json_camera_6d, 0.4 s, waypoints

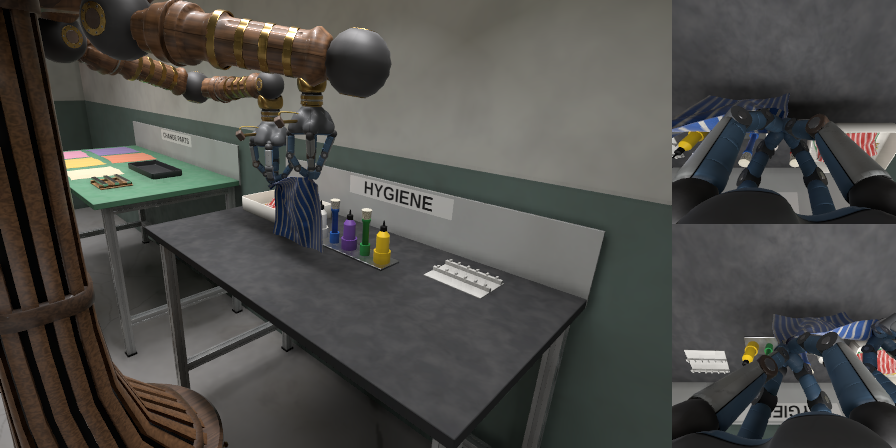R -68 -143 1145, -2 94 33, 2 -33 94, 0, tips 0 0 179, 16 4 174, 3 10 169, -8 9 183. L -199 -140 1287, -2 94 33, -100 -3 1, 0, tips 0 4 175, 12 -1 170, 0 -14 171, -14 -4 176. Base. Camera 529, 2 -94 -33
{"right": {"position": [-0.068, -0.143, 1.145], "rotation": [-1.000, -0.026, 0.007, 0.016, -0.331, 0.943], "gripper": 0.000, "thumb": [0.000, 0.000, 0.179], "index": [0.016, 0.004, 0.174], "middle": [0.003, 0.010, 0.169], "ring": [-0.008, 0.009, 0.183]}, "left": {"position": [-0.199, -0.140, 1.287], "rotation": [-0.016, 0.331, -0.943, -1.000, -0.028, 0.007], "gripper": 0.000, "thumb": [0.000, 0.004, 0.175], "index": [0.012, -0.001, 0.170], "middle": [0.000, -0.014, 0.171], "ring": [-0.014, -0.004, 0.176]}, "base": [0.000, 0.000, 0.000]}

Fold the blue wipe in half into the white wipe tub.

{"right": {"position": [-0.069, -0.144, 1.145], "rotation": [-1.000, -0.026, 0.007, 0.015, -0.332, 0.943], "gripper": 0.000, "thumb": [0.000, 0.032, 0.156], "index": [-0.016, 0.000, 0.151], "middle": [0.000, -0.008, 0.155], "ring": [0.043, 0.000, 0.141]}, "left": {"position": [-0.199, -0.140, 1.287], "rotation": [-0.015, 0.332, -0.943, -1.000, -0.028, 0.006], "gripper": 0.000, "thumb": [0.000, -0.019, 0.157], "index": [-0.007, 0.000, 0.155], "middle": [0.000, 0.009, 0.155], "ring": [0.022, 0.000, 0.148]}, "base": [0.000, 0.084, 0.000]}
